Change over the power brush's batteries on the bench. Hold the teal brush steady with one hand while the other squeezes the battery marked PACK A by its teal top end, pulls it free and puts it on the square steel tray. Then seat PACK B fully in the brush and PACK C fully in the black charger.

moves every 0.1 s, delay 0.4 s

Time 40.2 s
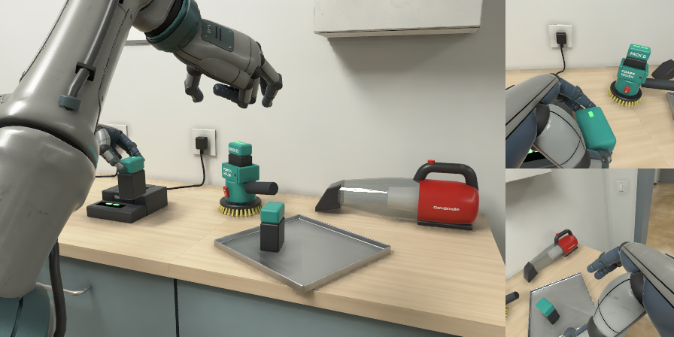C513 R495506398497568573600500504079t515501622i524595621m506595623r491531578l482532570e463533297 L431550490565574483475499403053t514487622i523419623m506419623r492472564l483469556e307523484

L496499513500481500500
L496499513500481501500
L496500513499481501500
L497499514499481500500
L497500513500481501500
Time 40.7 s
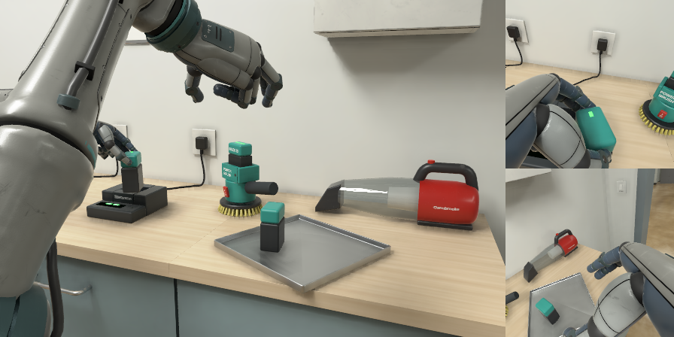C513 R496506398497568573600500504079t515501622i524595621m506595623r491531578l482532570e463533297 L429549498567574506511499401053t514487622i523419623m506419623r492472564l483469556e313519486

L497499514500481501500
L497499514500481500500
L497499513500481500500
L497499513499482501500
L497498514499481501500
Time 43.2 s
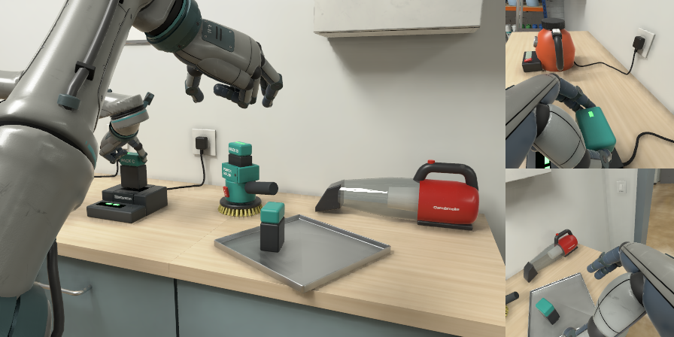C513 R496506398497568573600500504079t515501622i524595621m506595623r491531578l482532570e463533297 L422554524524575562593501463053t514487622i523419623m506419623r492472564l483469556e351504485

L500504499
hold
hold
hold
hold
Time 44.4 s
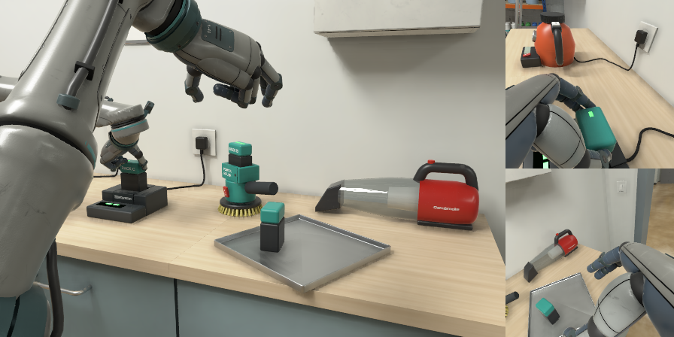C513 R495506398497568573600500504079t515501622i524595621m506595623r491531578l482532570e463533297 L422560524524575562593501463053t514487622i523419623m506419623r492472564l483469556e352507486

hold
L500504500
hold
L500504501t500476495i499514499m500514497r500500499
Lt500491499i500505500m500505499
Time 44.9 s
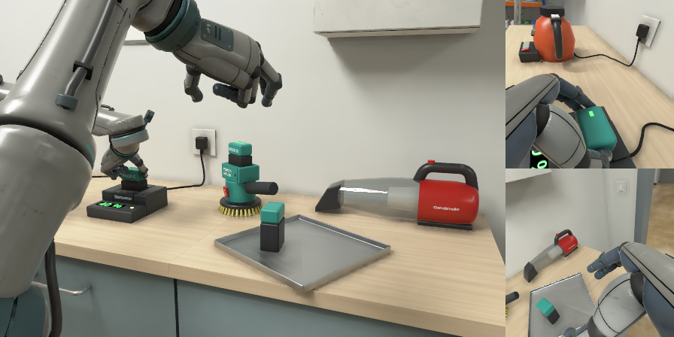C513 R495506397497568573600500504079t515501622i524595621m506595623r491531578l482532570e463533297 L422564524524574563593501463053t515487623i524419623m506419623r492472564l483469556e353509487

Lt500501500i500499500m500499500r499500500l499500500
Lt500503500i500497500m499497500r499500500l499500500
Lt499505500i499495500m499495500r500500499l501500500
L500502500500499500500t499505499i499494500m500493500r501500504l501500502
Lt500503499i499496500m501496500r500498510l500500506
Lt500500499i500499500l500500508
L499499500t500505500i500494499m500494500r499498508l500500510
L499495497t500511501i500489498m500488500r500499505l500499509
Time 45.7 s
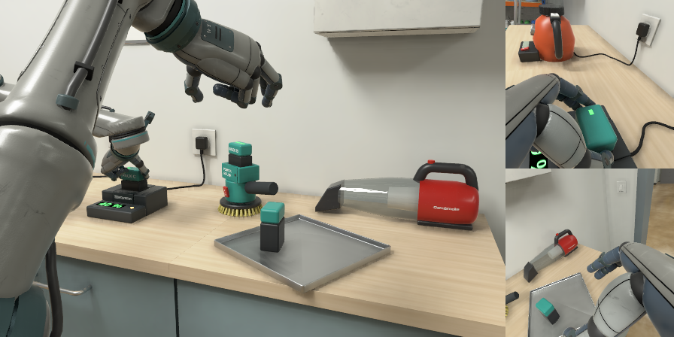C513 R495506398497568573600500504079t515501622i524595621m506595623r491531578l482532570e463533297 L422565524524575562593501463060t515491623i524416623m506416623r491472564l482469556e353510487

L497489493t500510500r500499503l500499503
L495479487t500506500l500499502
L493472483l500499502e492482494
L492467480e491481493
L490465479e490476490
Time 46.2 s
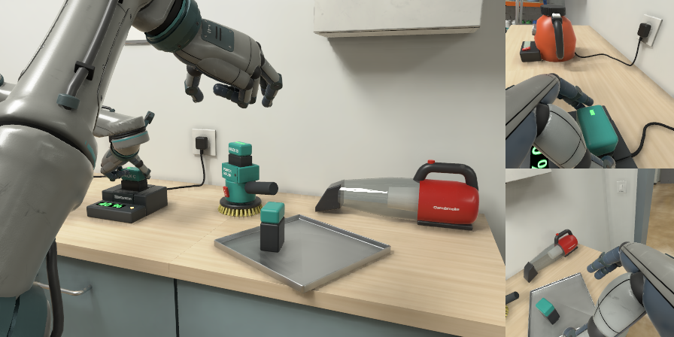C513 R495506398497568573600500504079t515501622i524595621m506595623r491531578l482532570e463533297 L422564523524574563593501464078t515499622i524406622m506406623r491469577l482469568e353509487

L488463479
L486462479e486468482
L486464480e486468479
L487468483e487473480
L491477488
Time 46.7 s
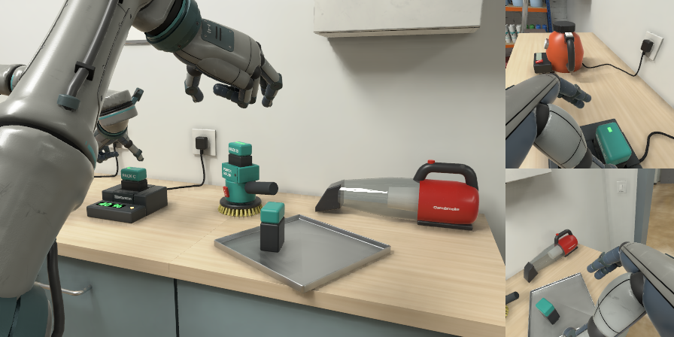C513 R495506398497568573600500504079t515501622i524595621m506595623r491531578l482532570e463533297 L418549514524574563593501463089t515505622i523401621m506400623r491469578l482468570e348499483

L494486493
L497493497
hold
hold
hold
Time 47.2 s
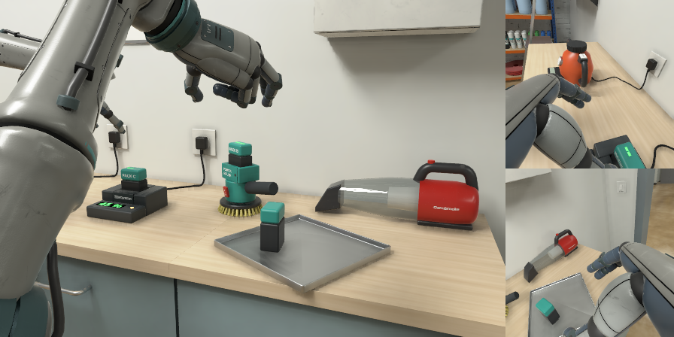C513 R495506397497568573600500504079t515501622i524595621m506595623r491531578l482532570e463533297 L411531504524574563593501464089t515505622i523401621m506400623r491469578l482468570e341484474

hold
hold
hold
hold
hold
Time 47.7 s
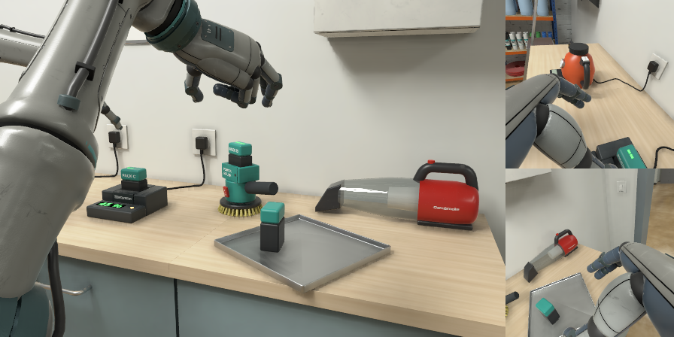C513 R495506397497568573600500504079t515501622i524595621m506595623r491531578l482532570e463533297 L410529504523574563593501464089t515505622i523401621m506400623r491469578l482468570e340483473

hold
hold
hold
hold
hold
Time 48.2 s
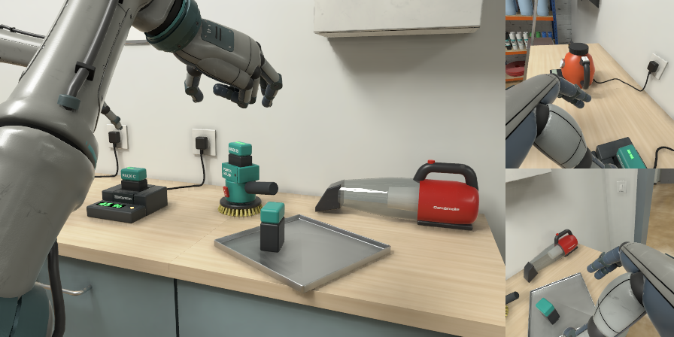C513 R495506398497568573600500504079t515501622i524595621m506595623r491531578l482532570e463533297 L410529504523574563593501464089t515505622i523401621m506400623r491469578l482468570e340483473

done
